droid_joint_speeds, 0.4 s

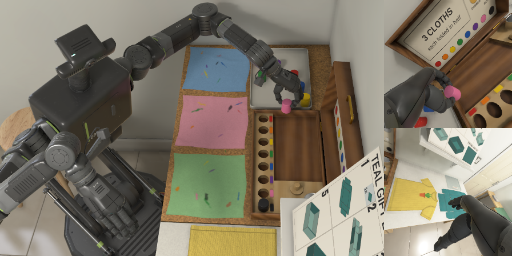R joints 135 56 -81 104 -89 98 -131, 477 -256 362, 0 0 -100, 100 0 0, 96, tips 15 -12 123, 21 106 124, 4 106 125, -13 107 122, -28 104 102. L joints 72 85 -55 105 64 -71 46, 499 497 113, 0 0 -100, -91 -40 0, 25, tips 15 -27 124, 24 -67 125, 6 -66 125, -10 -42 56, -22 -42 51. Torso joints 170. Base. Camera 1087 -566 1433, -46 45 -77, 77 63 -8

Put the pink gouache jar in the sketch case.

[0.00, 0.00, 0.00, 0.00, 0.00, 0.00, 0.00, 0.00, 0.000, 0.000, 0.000, 0.000, 0.000, 0.000, 0.000, 0.000, 0.000, 0.000, 0.000, 0.000, 0.000, 0.000, 0.000, 0.24, -0.50, -0.15, 0.11, -0.22, -0.35, 0.28, 0.89, 0.000, 0.000, 0.000, 0.000, 0.000, 0.000, 0.000, 0.000, 0.000, 0.000, 0.000, 0.000, 0.000, 0.000, 0.000, -0.001, 0.000, 0.000, 0.000]
